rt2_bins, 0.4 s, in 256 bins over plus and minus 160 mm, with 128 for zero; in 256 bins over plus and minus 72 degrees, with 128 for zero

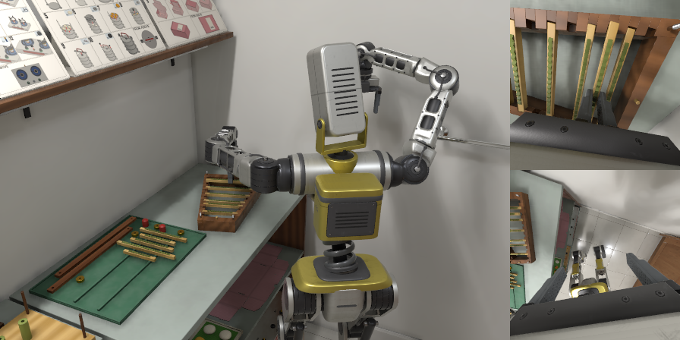R 376 -148 433, 0 0 -100, 0 -100 0, 110. L 590 320 72, 0 0 -100, 98 -21 0, 11. Base. Camera -1227 342 960, 90 -6 -42, -7 -100 -1

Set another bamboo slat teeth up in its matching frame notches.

0 128 128 128 128 128 128 0 128 128 125 128 128 128 255 128 128 128
